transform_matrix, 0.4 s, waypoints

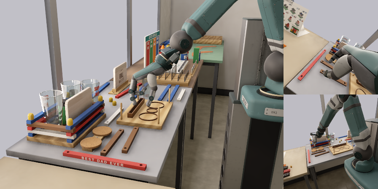R 258 -481 992, 32 -3 -95, -7 -100 0, 18, tips 15 24 124, 16 70 125, 6 44 74. Base. Camera 1118 -346 1312, -94 -15 -32, -16 99 1
matrix: 0.943 -0.073 0.324 0.258 -0.069 -0.997 -0.025 -0.481 0.325 0.001 -0.946 0.992; gripper: 0.018; thumb: 0.015 0.024 0.124; index: 0.016 0.070 0.125; middle: 0.006 0.044 0.074
base: 0.000 0.000 0.000

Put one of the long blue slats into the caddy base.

matrix: 0.944 -0.074 0.323 0.258 -0.069 -0.997 -0.026 -0.481 0.324 0.002 -0.946 0.992; thumb: 0.016 0.024 0.124; index: 0.015 0.070 0.125
base: -0.012 0.000 0.006
